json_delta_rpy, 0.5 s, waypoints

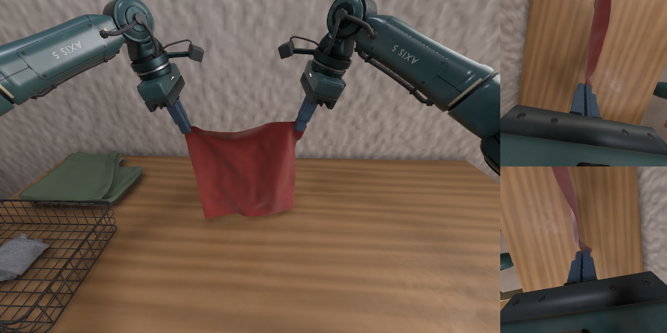R 580 -112 1114, 14 25 -96, 99 0 15, 2. L 578 148 1108, 13 -25 -96, -99 0 -13, 2. Base. Head 0 34. Camera 118 0 1313, 82 0 -57, 0 -100 0

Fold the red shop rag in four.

{"right": {"position": {"x": -29.7, "y": -0.1, "z": -44.2}, "rotation": {"roll": -0.3, "pitch": -0.7, "yaw": -0.1}, "grip": 0.00}, "left": {"position": {"x": -30.2, "y": 0.0, "z": -44.5}, "rotation": {"roll": 0.2, "pitch": -0.5, "yaw": 0.1}}, "base": {"forward": -0.2, "left": 0.1, "turn_left": 0.0}}
